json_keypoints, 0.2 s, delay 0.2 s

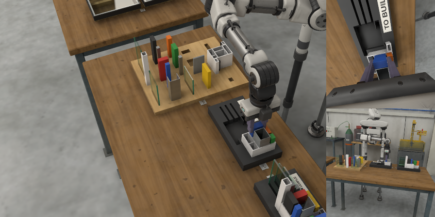R 643 208 85, 0 0 -100, -99 12 0, 34. Base. Camera 1192 811 1071, -25 -62 -74, -89 45 -8
{"arm": {"points": [642.7, 207.2, 205.0, 669.7, 204.3, 85.0, 616.2, 211.1, 84.9]}, "base": [0.0, 0.0, 0.000]}

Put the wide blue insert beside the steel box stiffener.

{"arm": {"points": [642.7, 207.4, 205.0, 674.7, 203.9, 85.0, 611.3, 211.9, 84.9]}, "base": [0.0, -0.1, 0.000]}
